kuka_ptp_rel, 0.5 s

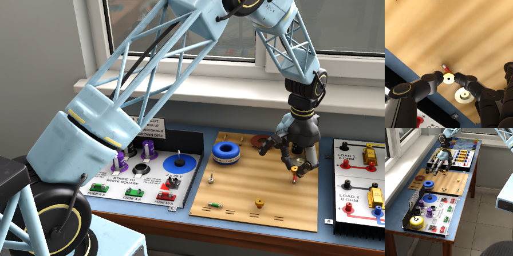R joints 25 49 10 92 -9 39 -74, 756 -214 50, 1 3 -100, 46 89 3, 17, tips 0 -22 175, 30 109 169, 0 19 177, -30 109 169. Torso joints 505. Base. Camera -294 -512 841, 73 44 -52, 49 -87 -4

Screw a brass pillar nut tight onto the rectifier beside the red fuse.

PTP_REL {A1 -0.56, A2 -6.34, A3 9.06, A4 14.04, A5 -10.14, A6 -4.11, A7 -23.85}
GRIP(2.5)
SET_index({index_x 0.0, index_y -8.4, index_z 4.4})
SET_ring({ring_x 0.0, ring_y -8.4, ring_z 5.4})
